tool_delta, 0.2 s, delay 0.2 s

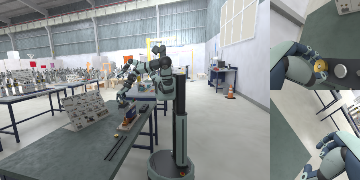R -200 204 1801, 0 100 0, -99 0 15, 26, tips 13 13 91, 13 66 91, 5 37 62, -8 34 55. L -120 287 1036, 0 100 0, 87 0 49, 22, tips 14 -21 104, 21 -56 106, 5 -56 104, -8 -36 47. Base. Camera 518, -1 19 98, 100 6 0

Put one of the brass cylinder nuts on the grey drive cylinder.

R501500499500500500501t500500500i500500500m500500500r500500500 L499500502500500582485t499487497i498509498m500504499r500500501 B500500500
